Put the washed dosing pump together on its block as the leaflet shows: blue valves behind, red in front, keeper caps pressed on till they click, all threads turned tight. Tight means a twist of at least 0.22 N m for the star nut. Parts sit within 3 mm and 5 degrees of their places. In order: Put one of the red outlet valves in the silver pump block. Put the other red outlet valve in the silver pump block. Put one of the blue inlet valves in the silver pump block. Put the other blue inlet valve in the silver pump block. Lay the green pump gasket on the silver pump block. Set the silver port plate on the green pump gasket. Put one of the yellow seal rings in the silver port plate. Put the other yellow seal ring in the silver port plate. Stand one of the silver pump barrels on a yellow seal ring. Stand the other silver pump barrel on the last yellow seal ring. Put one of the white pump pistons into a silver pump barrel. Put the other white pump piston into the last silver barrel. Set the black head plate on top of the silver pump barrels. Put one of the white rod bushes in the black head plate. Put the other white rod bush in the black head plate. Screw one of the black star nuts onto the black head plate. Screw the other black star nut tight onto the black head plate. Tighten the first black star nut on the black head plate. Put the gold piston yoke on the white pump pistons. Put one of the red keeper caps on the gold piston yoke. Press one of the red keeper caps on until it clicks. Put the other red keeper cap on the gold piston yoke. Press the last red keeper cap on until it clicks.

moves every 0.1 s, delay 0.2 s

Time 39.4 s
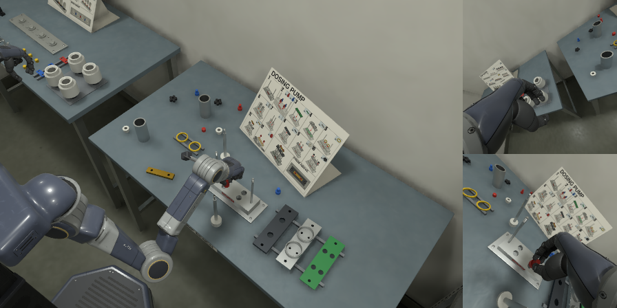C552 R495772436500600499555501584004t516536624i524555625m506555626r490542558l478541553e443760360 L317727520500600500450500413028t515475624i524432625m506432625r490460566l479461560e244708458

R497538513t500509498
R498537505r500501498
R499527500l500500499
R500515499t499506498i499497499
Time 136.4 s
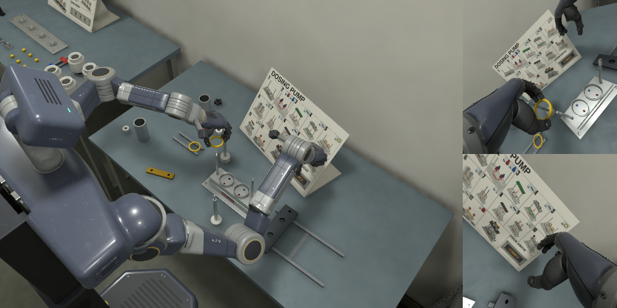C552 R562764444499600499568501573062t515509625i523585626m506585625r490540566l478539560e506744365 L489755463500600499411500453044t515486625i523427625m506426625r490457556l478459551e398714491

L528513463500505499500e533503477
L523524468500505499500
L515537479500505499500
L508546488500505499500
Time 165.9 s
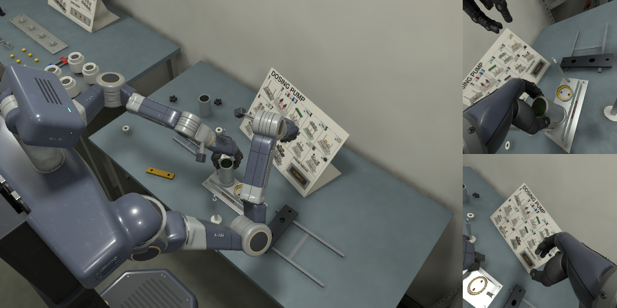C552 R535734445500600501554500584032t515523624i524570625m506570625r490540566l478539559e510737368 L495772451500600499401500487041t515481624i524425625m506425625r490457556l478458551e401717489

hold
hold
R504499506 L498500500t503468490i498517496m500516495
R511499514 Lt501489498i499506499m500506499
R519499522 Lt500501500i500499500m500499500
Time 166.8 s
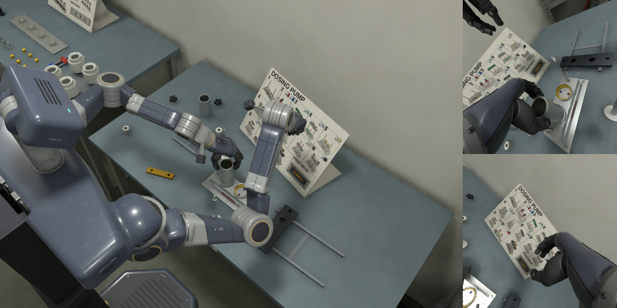C552 R543734453499600500554500584032t515523624i524570625m506570625r490540566l478539559e511732373 L495773451500600499401500487046t515484624i524423625m506423626r490457556l478458551e401717489

R501499501 L499498499t500512500i500488500m500488500r500501503l500501503
L499491499t500508500i500493500m500493500r500502506l501502505
L499482499r500500504l501501503
L499470500500499500500r500500504
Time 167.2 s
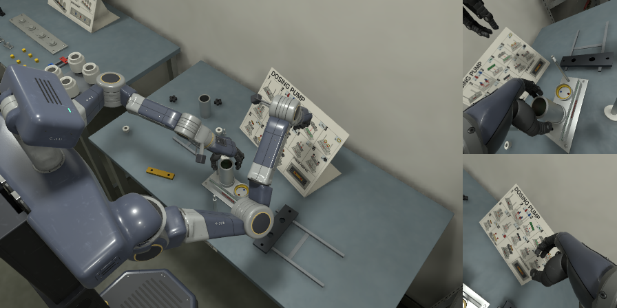C552 R546734458500600500554500584032t515523624i524570625m506570625r490540566l478539559e512729376 L495773451500600499401500487066t515493625i524412626m506413626r490458559l478460553e401717489

L498461502500497500500r500500502l500500502e503477503
L497459507500495500500r500500502
L495463515500493500500t500499500r500500502l500500502
L492476526500493500500
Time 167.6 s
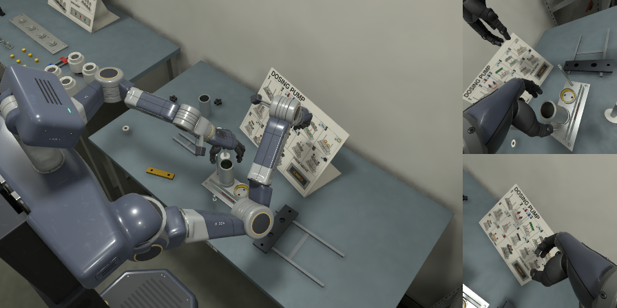C552 R547734458500600501554500584032t515523624i524570625m506570625r490540566l478539559e512729376 L495761451500600499401500485071t515496625i524411626m506411626r490459563l478461557e401711490

L490489535500493501500r500501501l501500501
L488502542500493501500r500501501l501500501e479499508
L487510547500493500500
L487515548500494499500
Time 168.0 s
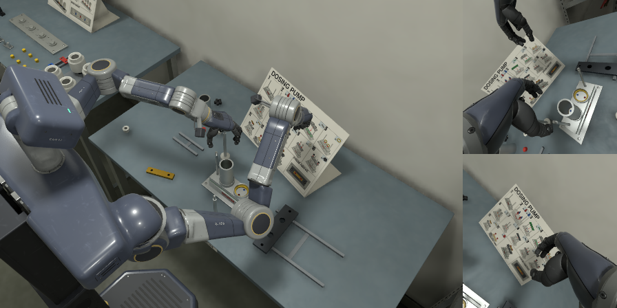C552 R547734458500600501554500584032t515523624i524570625m506570625r490540566l478539559e512729376 L492750462500600499403499475070t515496625i524411626m506411626r490459565l478461559e397706493

L487517548501494500500
L487516548501494500500e481508503
L487516548500494500500e483508502
L487516548500493500500e485509501
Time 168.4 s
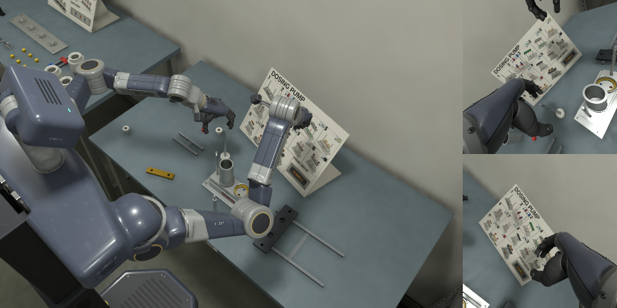C552 R546734458500600501554500584032t515523624i524570625m506570625r490540566l478539559e512729376 L487756483500600499406499465070t515496625i524411626m506411626r490460566l479461559e387710495

L487516547501493500500e488509500
L487515547501494500500e491507500
L487515547500494500500e493508499
L487516547500494500500e498507499
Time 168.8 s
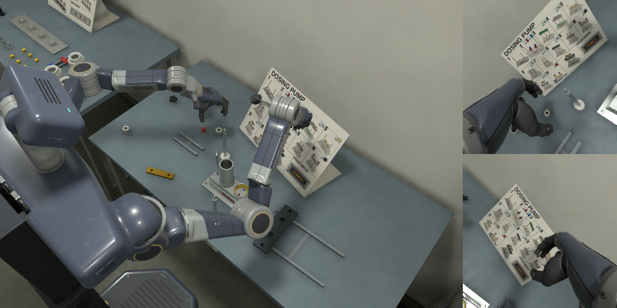C552 R546734458500600501554500584032t515523624i524570625m506570625r490540566l478539559e512729376 L482763504499600500410499456070t515496625i524411626m506411626r490460566l479461559e380713496

L487516547501494500500
L487515547501493499500
L488515546500493499500
L488514543501494500500
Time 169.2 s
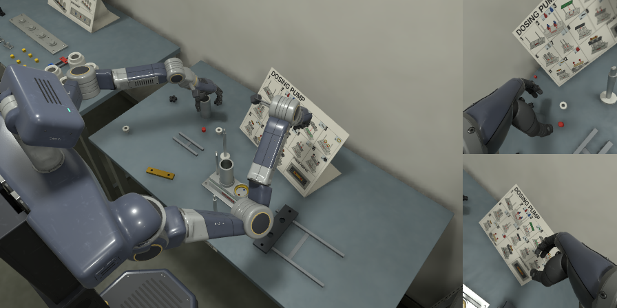C552 R546734458500600501554500584032t515523624i524570625m506570625r490540566l478539559e512729376 L477770525499600500414499449070t515496625i524411626m506411626r490460566l479461559e377716496

L489512538501495500500
L492509527501496500500
L495505517
L498501507
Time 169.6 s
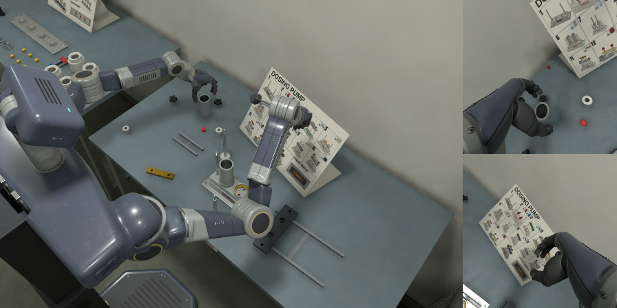C552 R546734458500600501554500584032t515523624i524570625m506570625r490540566l478539559e512729376 L472777545500600499419499441070t515496625i524411626m506411626r490460566l479461559e381719495

hold
L499499499
hold
hold
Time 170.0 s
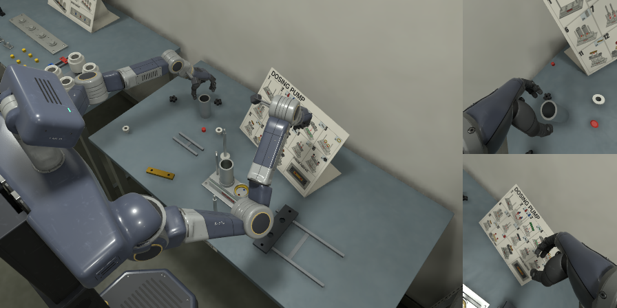C552 R546734458500600501554500584032t515523624i524570625m506570625r490540566l478539559e512729376 L471779549499600500420500440070t515496625i524411626m506411626r490460566l479461559e383720494

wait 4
R500499498
hold
hold
hold
L500505498500499500500e505499499
L500512498
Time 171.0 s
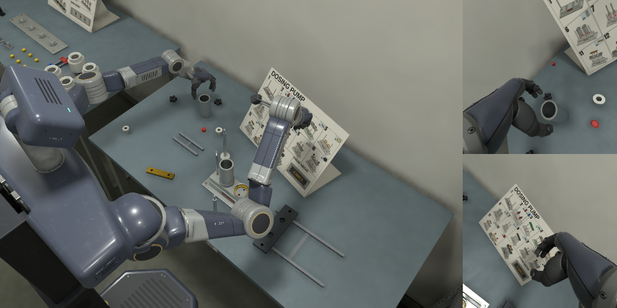C552 R547734458500600501554500584032t515523624i524570625m506570625r490540566l478539559e512729376 L471779550499600500420500440070t515496625i524411626m506411626r490460566l479461559e383720494

L500517498500499499500
L500520498
L500518498
L499513499
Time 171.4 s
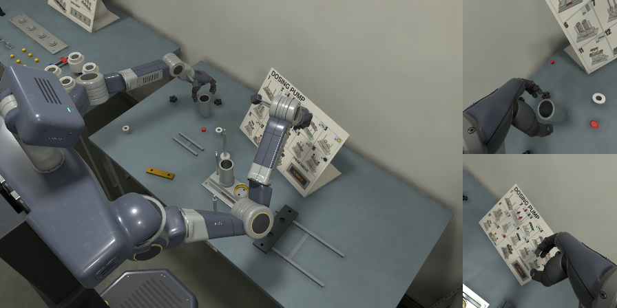C552 R547734458500600501554500584032t515523624i524570625m506570625r490540566l478539559e512729376 L472783549500600500421500439070t515496625i524411626m506411626r490460566l479461559e384721493

L499507499
hold
hold
hold
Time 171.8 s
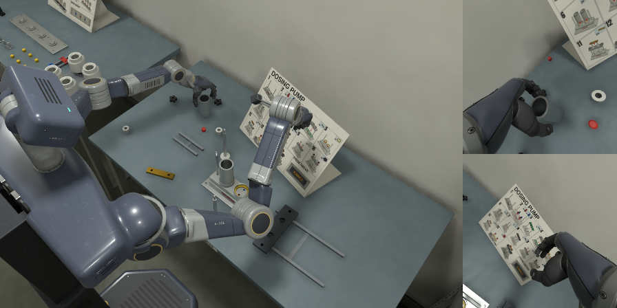C552 R547734458500600501554500584032t515523624i524570625m506570625r490540566l478539559e512729376 L472790549500600500421500438070t515496625i524411626m506411626r490460566l479461559e385725492

hold
Lt500497500i500503500m500504500
Lt500496500i500504500m500505500
Lt500496500i500504500m500505500
Lt500496500i500504500m500505500
Lt500496500i500504500m500505500
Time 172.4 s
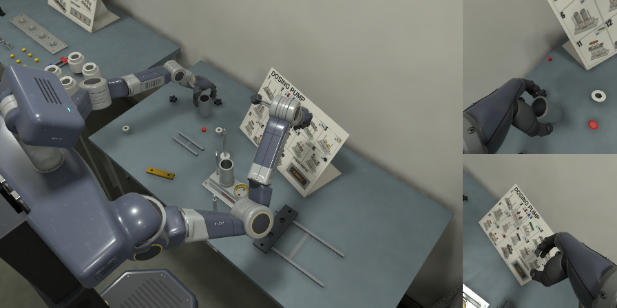C552 R547734458500600501554500584032t515523624i524570625m506570625r490540566l478539559e512729376 L472790549500600500421500439065t515493625i524413626m506414626r490460566l479461559e385725492

Lt500496500i500504500m500506500
Lt500496500i500505500m500506500
Lt500496500i500505500m500506500
Lt500496500i500505500m500506500
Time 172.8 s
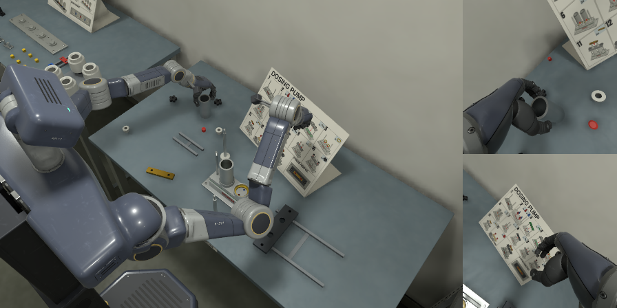C552 R547734458500600501554500584032t515523624i524570625m506570625r490540566l478539559e512729376 L472790549500600500421500439056t515489625i524417626m506419626r490460566l479461559e385725492

Lt500496500i500506500m500501499
Lt500496500i500506500
Lt500500499i500501500m500502499
Lt501485498i499507499m500510498r500500499l500500499
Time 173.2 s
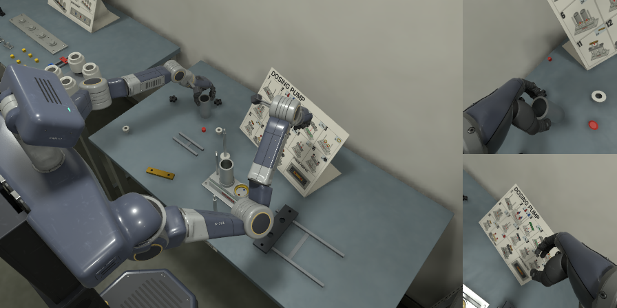C552 R547734458500600501554500584032t515523624i524570625m506570625r490540566l478539559e512729376 L472790549500600500421500439046t515485625i524424626m506424626r490460566l479461559e385725492

Lt502470492i498515496m500517495r500500497l500500497
Lt504459487i497521494m499522492
Lr500500497l501500497
Lt503460486i498521494m500522492r500500497
Ll501499498
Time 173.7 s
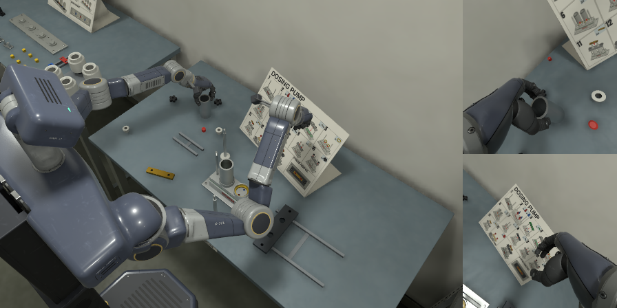C552 R547734458500600501554500584032t515523624i524570625m506570625r490540566l478539559e512729376 L472790549500600500421500439042t515482624i524426625m506425625r490460564l479461557e385725492

Lr500500497l500500498
L499497498
L499490498r500499497l500500498
L499481498500501500500
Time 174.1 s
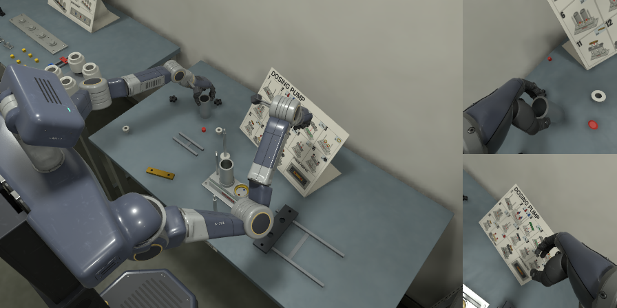C552 R547734458500600501554500584032t515523624i524570625m506570625r490540566l478539559e512729376 L472790549500600500421500438041t515482624i525427625m507425625r490460560l479460554e385725492

L499466497
L498454493500502500500r500499498l500499499e492478508
L496449483500503500500e484477508
L494452472500504500500e480481507
